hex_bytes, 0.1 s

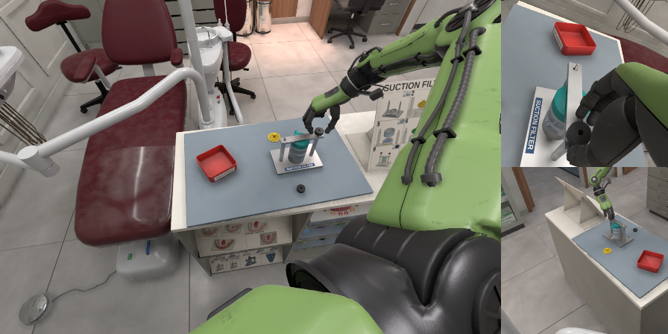R 221 501 513, 3 99 -15, -99 6 15, 34, tips 15 22 124, 24 71 125, 6 71 125, -10 41 64. Base. Camera 657, 0 81 59, 100 0 0

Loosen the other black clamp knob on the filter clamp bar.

8008008007B788A92BA26800800800800800800800800800800800800800800800
